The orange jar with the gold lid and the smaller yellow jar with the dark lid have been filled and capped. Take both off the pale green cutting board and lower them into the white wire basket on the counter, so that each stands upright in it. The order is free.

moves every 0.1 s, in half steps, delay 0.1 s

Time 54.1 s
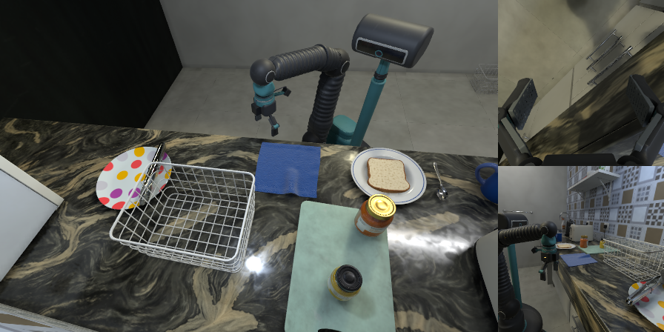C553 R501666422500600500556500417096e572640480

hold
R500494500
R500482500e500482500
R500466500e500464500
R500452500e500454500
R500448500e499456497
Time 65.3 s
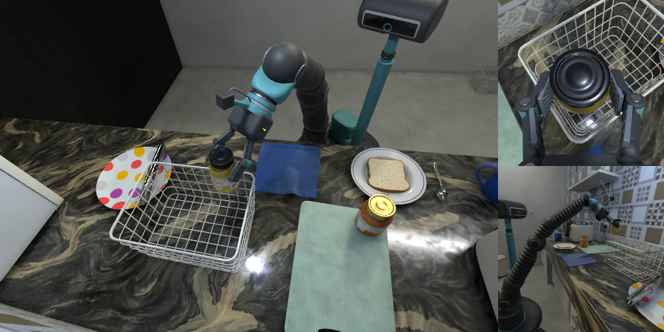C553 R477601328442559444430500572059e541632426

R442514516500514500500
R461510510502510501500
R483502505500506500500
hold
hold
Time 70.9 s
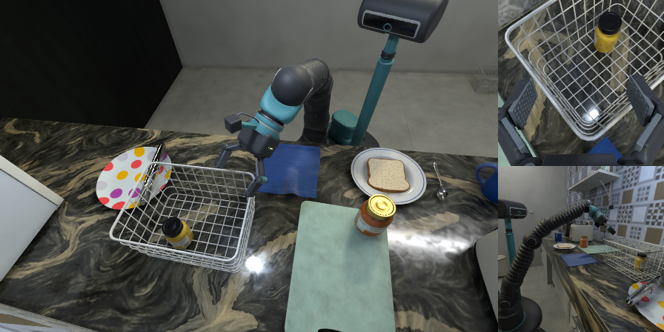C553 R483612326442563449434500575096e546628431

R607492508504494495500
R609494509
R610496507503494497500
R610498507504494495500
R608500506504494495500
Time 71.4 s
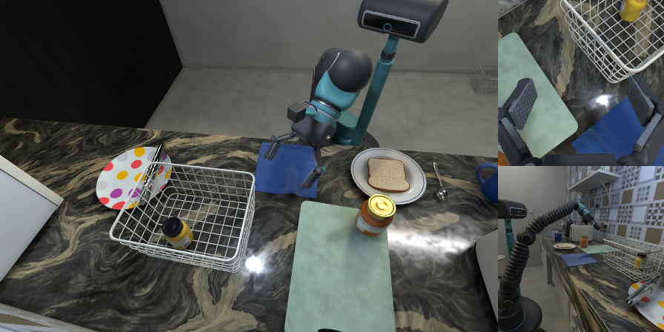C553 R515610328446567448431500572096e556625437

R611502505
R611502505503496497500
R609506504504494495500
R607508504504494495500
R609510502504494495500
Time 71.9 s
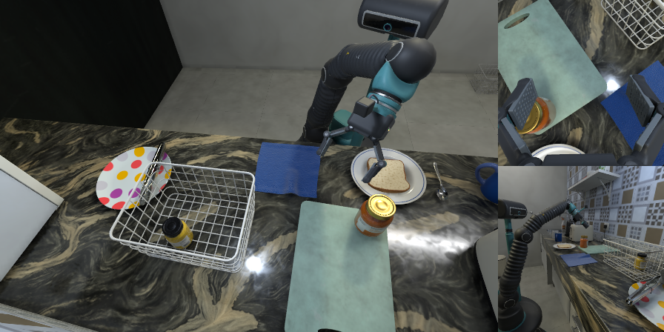C553 R544610330450570448428500569096e564625439

R608514500503494497500
R596516500503494497500
R579520498503496497500
R555522494503496497500
R530522494
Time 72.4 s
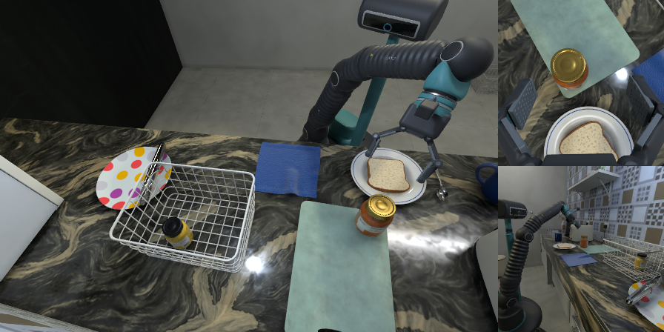C553 R570614330454572448425500566096e572626436

R510514495
hold
hold
R494514494
R488530485
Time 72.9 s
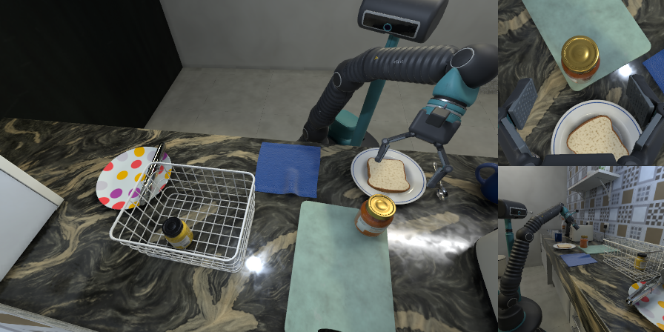C553 R574617329456573448424500565096e573626436

R481550476
R476562471
R475566470
R476560472
R480548478
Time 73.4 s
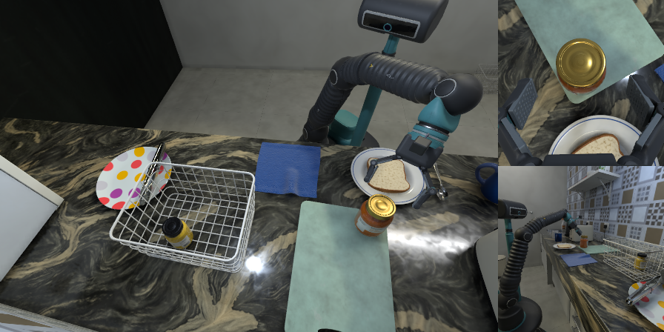C553 R569630323456573448424500565096e570625438

R485538482
R489526488
R493520491
R497510497
R498504499
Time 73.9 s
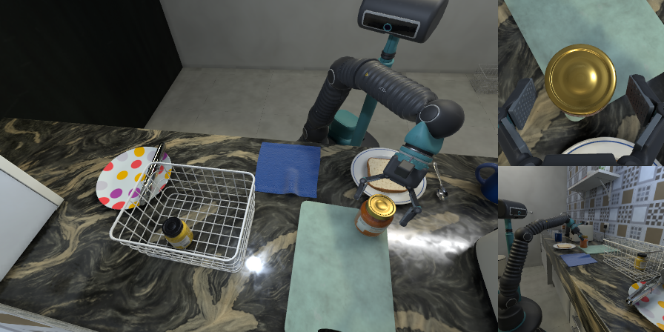C553 R566639318456573448424500565096e569625438

hold
R500500500500500500460
R500498500500500500460
R500498500500500500460
hold
hold
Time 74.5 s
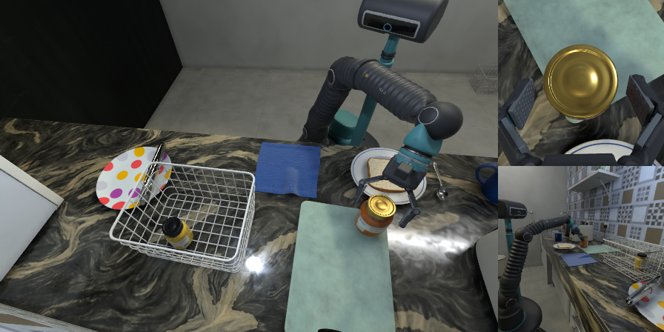C553 R565640318456573448424500565096e569625438

R500500500500500500460
R500500500500500500460
R500500500500500500490
R500500500500500500490
R500500500500500500490
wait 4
R497484503
R491466507
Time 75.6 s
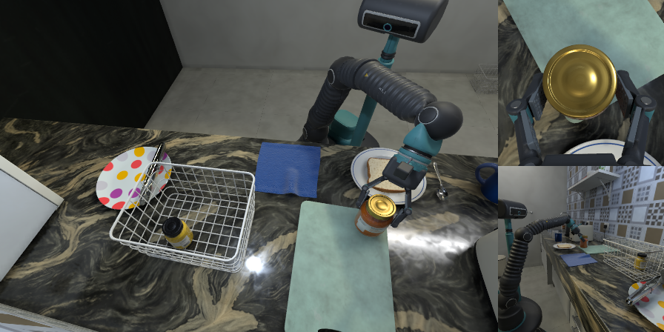C553 R565640318456573448424500565071e569625438

R474440514
R457422519497500501500
R441416522
R431418520497500503500
R424426518497502503500
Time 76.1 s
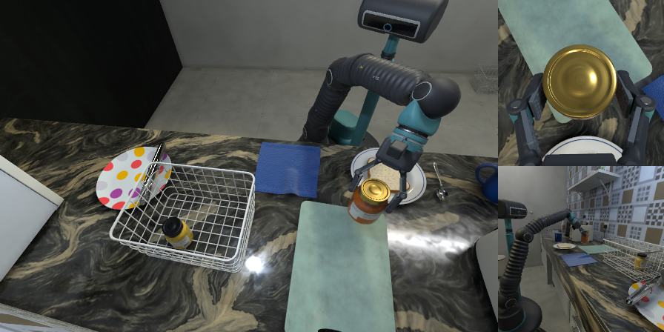C553 R557625321456573448424500565071e567625437

R419430518497502503500
R414436516494502504500
R411440518494502504500
R408446514494502506500
R407452512
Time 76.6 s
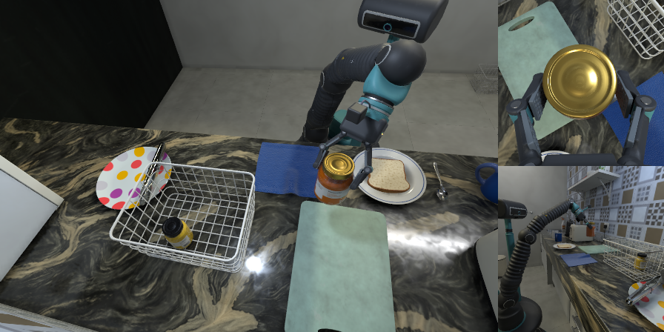C553 R535608326453570446425500566071e561626434

R403460511494502506500
R399466509494502506500
R397472509493502508500
R395482503493502508500
R396490502491504507500
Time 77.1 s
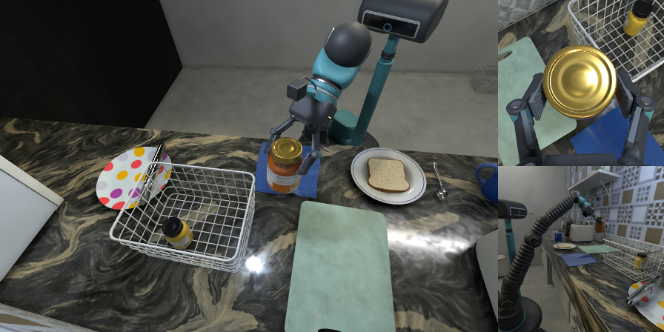C553 R509599328450565443425500566071e552629428

R396498500491504507500
R408502497493504508500
R423506496494502506500
R444508495494502504500
R462504499
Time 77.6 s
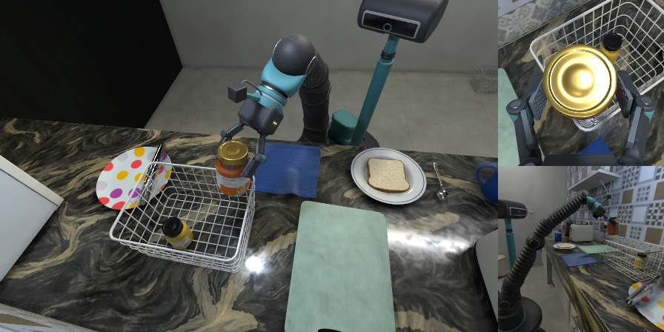C553 R483599327444558441427500568071e543631427

R484500498
R496500499499500502500
hold
hold
R495512496501500498500
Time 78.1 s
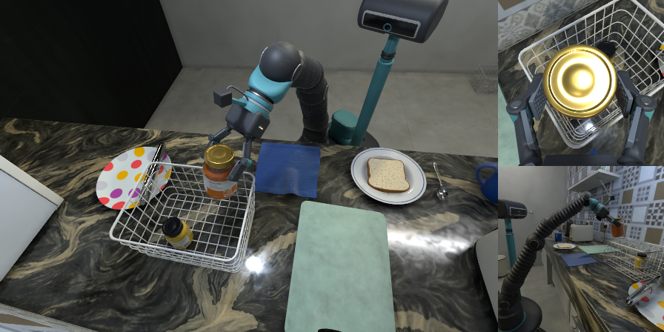C553 R478600327443556440427500569071e541631428

R488530487503500497500
R476552477506500494500
R473568469509500493500
R468576465510500491500
R468576465510500491500
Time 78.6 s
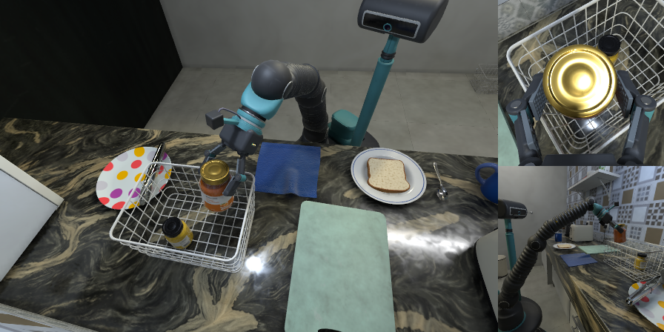C553 R474610322446561443427500569071e539633425

R467576467510500491500
R469576468510500491500
R474572472509500493500
R478566478506500494500
R487550489504500495500
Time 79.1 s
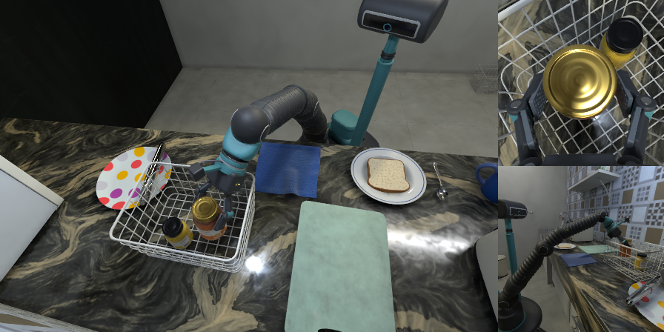C553 R465631313451571449427500569071e532639417

R495538496
R500524500
R501516503
R501508503
hold
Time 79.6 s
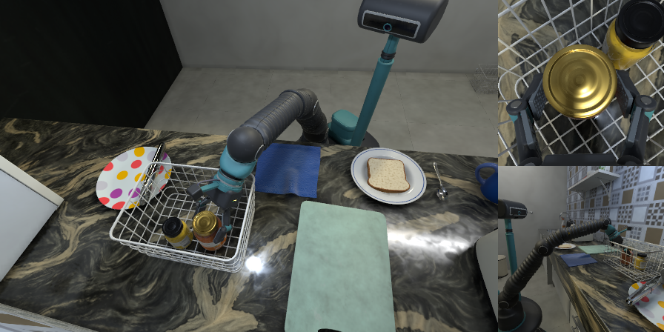C553 R463642311453573450427500569071e533638419

hold
R500498500
hold
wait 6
R500498500500500500515
R500500500
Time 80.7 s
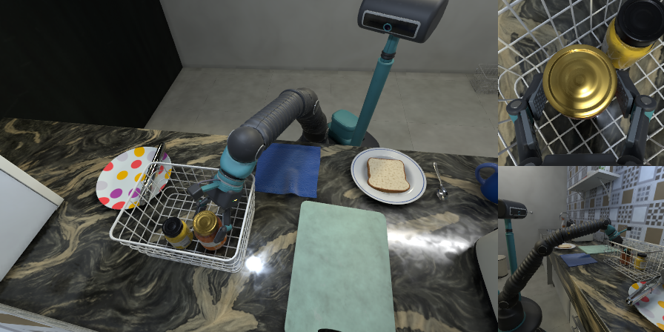C553 R464642312453573450427500569071e533638419

hold
hold
hold
R499492502
R499478502
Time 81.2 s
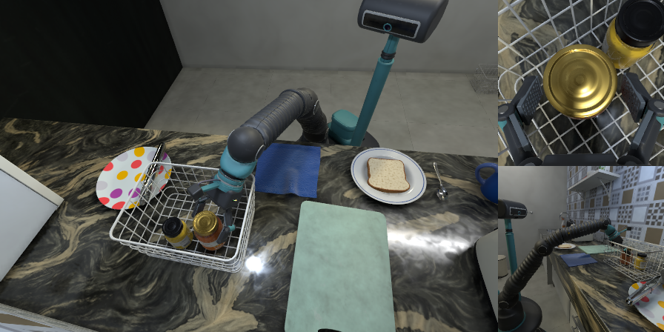C553 R464642311453573450427500569087e533638419

R506454508499500502500
R516432516496500505500
R525420526493500508500
R528424529491500507509
R518428532491502507500
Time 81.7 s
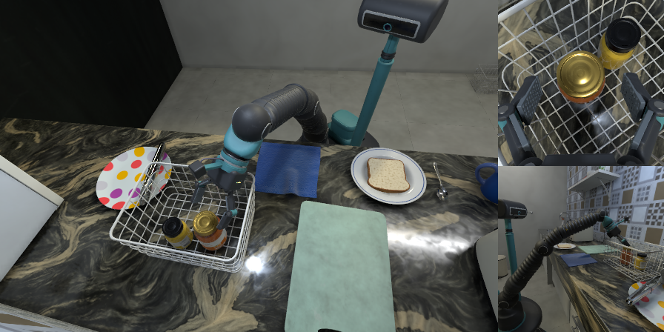C553 R466628315451570448427500569087e533638418

R505430535491502507500
R501432539492502506500
R510434539492500506500
R526444535494500506500
R545454529495500507500
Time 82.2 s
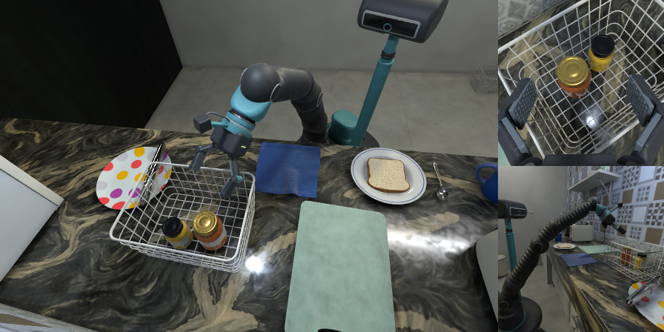C553 R470609325446562443428501569096e536634424

R549468517
R539478509499498502500
R522490504
hold
hold
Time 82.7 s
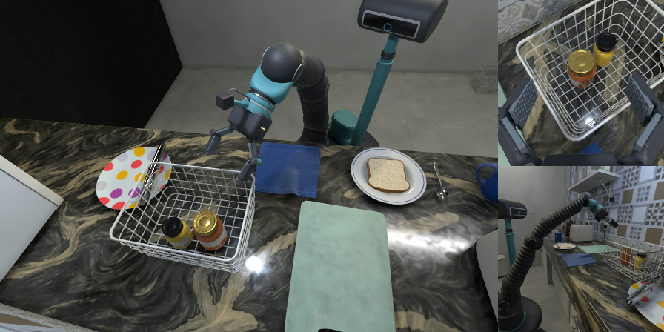C553 R479602328445559442428500569096e542630430

hold
hold
hold
hold
hold
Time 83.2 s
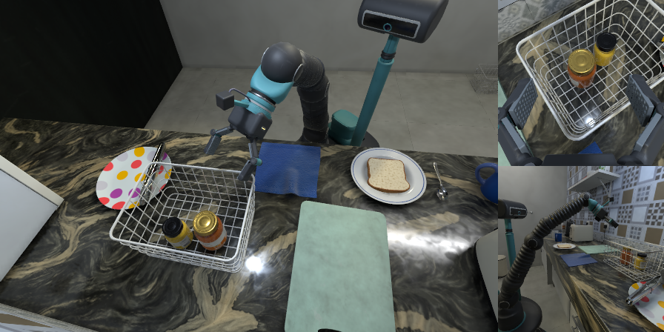C553 R480602328445560442427500569096e542630430

hold
hold
hold
hold
hold
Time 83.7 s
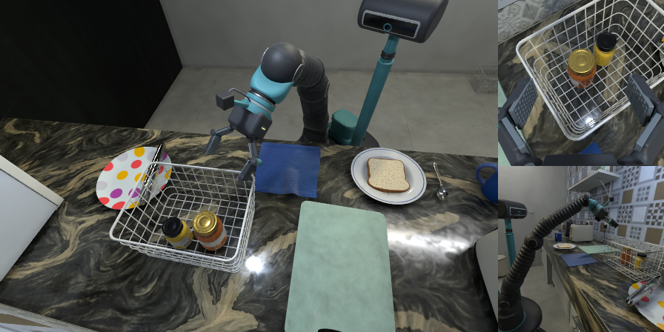C553 R480602328445560442427500569096e542630430

done
